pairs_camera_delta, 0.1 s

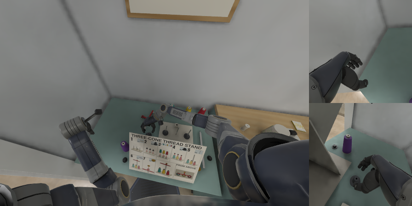R -46 212 778, -5 86 51, -99 -10 8, 46, tips 15 16 124, 24 78 126, 6 77 125, -10 40 66, -21 39 59. L -379 153 602, 0 62 78, 76 51 -40, 50, tips 15 -15 124, 21 -79 126, 4 -79 125, -12 -80 122, -27 -82 109. Base. Camera 823, 0 -62 -78

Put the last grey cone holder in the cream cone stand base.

R: position x=-1 y=+12 z=+15 rotation rx=+0.8 ry=-0.8 rz=-0.9 grip=-1 thumb thumb_x=+0 thumb_y=-1 thumb_z=+0 index index_x=+0 index_y=+0 index_z=+0 middle middle_x=+0 middle_y=+0 middle_z=+0 ring ring_x=+0 ring_y=+0 ring_z=+0 little little_x=-1 little_y=+0 little_z=+0 | L: position x=+0 y=+0 z=+0 grip=+1 thumb thumb_x=+0 thumb_y=+0 thumb_z=+0 index index_x=+0 index_y=+0 index_z=+0 middle middle_x=+0 middle_y=+0 middle_z=+0 ring ring_x=+0 ring_y=+0 ring_z=+0 | base forward=+0 left=+0 turn_left=+0.0
